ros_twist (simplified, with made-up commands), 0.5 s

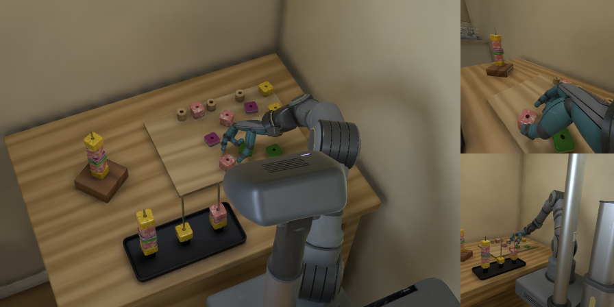R 483 -18 60, -24 60 -77, 93 37 0, 25, tips 13 13 105, 13 65 106, 5 37 62. Base. Camera -440 434 1368, 56 -27 -79, -41 -91 2

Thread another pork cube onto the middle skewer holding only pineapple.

twist: {linear: {x: -0.002, y: 0.009, z: -0.035}, angular: {x: 0.00, y: 0.00, z: 0.00}}
gripper: {position: 0.025}
thumb: {thumb_x: 0.000, thumb_y: 0.000, thumb_z: 0.000}
index: {index_x: 0.000, index_y: 0.000, index_z: 0.000}
middle: {middle_x: 0.000, middle_y: 0.000, middle_z: 0.000}
cmd_vel: {linear: {x: 0.000, y: 0.000}, angular: {z: 0.000}}
